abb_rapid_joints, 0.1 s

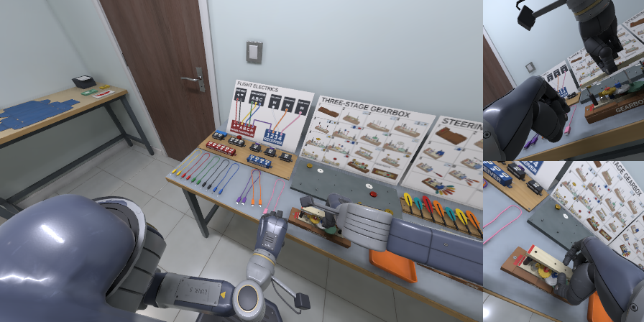R joints 38 94 -104 121 45 -76 95, 441 -105 79, 4 -1 -100, 100 -3 4, 7, tips 18 31 107, 18 62 108, 7 45 63, -10 43 56, -22 42 51. L joints -74 -17 3 116 -83 -73 86, 373 14 69, 76 -7 -65, -65 -10 -75, 0, tips 21 -44 80, 18 -48 125, 6 -43 74, -10 -40 66, -22 -38 60. Torso joints 509. Base. Camera 106 35 573, 64 31 -70, 43 -90 0
T_ROB_R: MoveAbsJ [37.6,93.7,-104.3,121.4,44.9,-76.5,95.4], vmax, fine, tool0;
T_ROB_R: g_MoveTo 7.4;
T_ROB_R: Set_thumb [17.8,30.9,106.5];
T_ROB_R: Set_index [18.5,61.5,108.4];
T_ROB_R: Set_middle [6.5,45.0,62.8];
T_ROB_R: Set_ring [-9.9,42.9,55.9];
T_ROB_R: Set_little [-21.9,42.3,50.7];
T_ROB_L: MoveAbsJ [-74.3,-16.9,2.6,116.0,-82.7,-72.7,86.3], vmax, fine, tool0;
T_ROB_L: g_MoveTo 0.0;
T_ROB_L: Set_thumb [20.8,-43.9,80.3];
T_ROB_L: Set_index [17.6,-48.3,124.6];
T_ROB_L: Set_middle [6.2,-43.1,74.2];
T_ROB_L: Set_ring [-9.9,-40.4,66.2];
T_ROB_L: Set_little [-22.3,-38.3,60.1];
Set_torso [509.1];
Set_base [0.0,0.0,0.0];

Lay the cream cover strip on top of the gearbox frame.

T_ROB_R: MoveAbsJ [37.8,92.9,-104.8,121.3,44.1,-76.3,96.0], vmax, fine, tool0;
T_ROB_R: g_MoveTo 0.0;
T_ROB_R: Set_thumb [17.5,33.8,104.5];
T_ROB_R: Set_index [19.0,56.0,105.8];
T_ROB_R: Set_middle [6.6,45.0,62.7];
T_ROB_R: Set_ring [-10.1,43.1,55.8];
T_ROB_R: Set_little [-21.6,42.3,50.6];
T_ROB_L: Set_thumb [21.4,-44.4,80.9];
T_ROB_L: Set_index [16.9,-49.2,125.1];
T_ROB_L: Set_middle [6.1,-42.8,74.8];
T_ROB_L: Set_ring [-9.9,-40.6,66.1];
T_ROB_L: Set_little [-22.4,-38.6,60.6];
Set_base [0.0,-0.1,0.0];
